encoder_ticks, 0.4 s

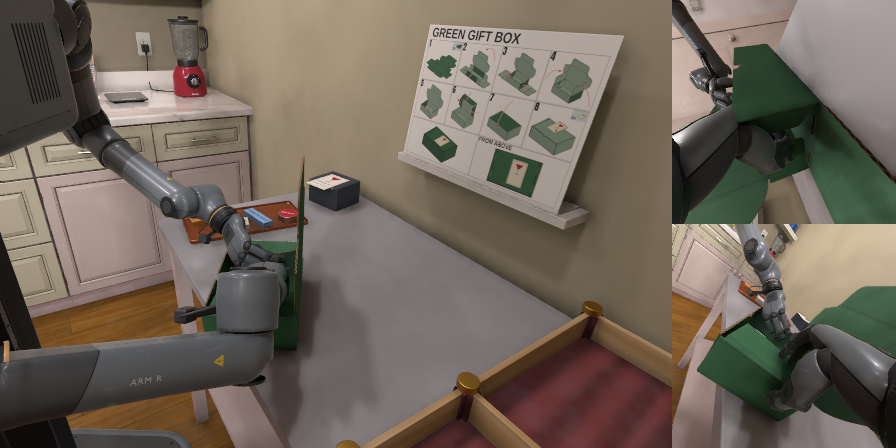R joints 22 41 -47 82 -71 50 89, 458 -30 76, 5 34 -94, -4 94 34, 55, tips 17 11 124, 27 83 125, 6 83 125, -16 82 121. L joints -22 38 -33 115 29 -8 -83, 449 168 38, 87 7 -49, -7 100 1, 0, tips 18 -39 122, 24 -53 125, 6 -52 124, -13 -50 121. Torso joints 759. Base. Camera 559 -601 529, 2 89 -45, 100 0 4
2299,2519,1510,2983,1235,2622,3058,55,17,11,124,27,83,125,6,83,125,-16,82,121,1795,2480,1677,3351,2379,1959,1103,0,18,-39,122,24,-53,125,6,-52,124,-13,-50,121,759,0,0,2048

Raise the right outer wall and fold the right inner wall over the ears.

2395,2539,1427,3008,1090,2601,3255,21,18,38,119,26,67,123,6,73,123,-16,77,121,1800,2477,1668,3329,2381,1990,1091,0,20,-63,111,23,-36,117,6,-45,121,-13,-47,119,759,0,0,2048
